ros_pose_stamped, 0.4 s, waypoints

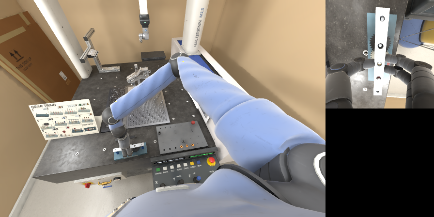R 517 116 65, 1 0 -100, -100 8 -1, 19, tips 0 -22 158, 15 19 159, -15 20 159. Base. Camera 133 -25 873, 63 -19 -75, -28 -96 0
pose: {position: {x: 0.5166, y: 0.1161, z: 0.0646}, orientation: {x: -0.680, y: 0.733, z: -0.001, w: 0.003}}
gripper: {position: 0.0189}
thumb: {thumb_x: 0.0000, thumb_y: -0.0219, thumb_z: 0.1580}
index: {index_x: 0.0152, index_y: 0.0193, index_z: 0.1591}
middle: {middle_x: -0.0152, middle_y: 0.0196, middle_z: 0.1595}
base: {forward: 0.0000, left: 0.0000, turn_left: 0.000}

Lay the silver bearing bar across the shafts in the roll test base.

pose: {position: {x: 0.5163, y: 0.1159, z: 0.0611}, orientation: {x: -0.680, y: 0.733, z: -0.001, w: 0.003}}
gripper: {position: 0.0040}
thumb: {thumb_x: 0.0000, thumb_y: -0.0147, thumb_z: 0.1549}
index: {index_x: 0.0152, index_y: 0.0127, index_z: 0.1557}
middle: {middle_x: -0.0152, middle_y: 0.0130, middle_z: 0.1567}
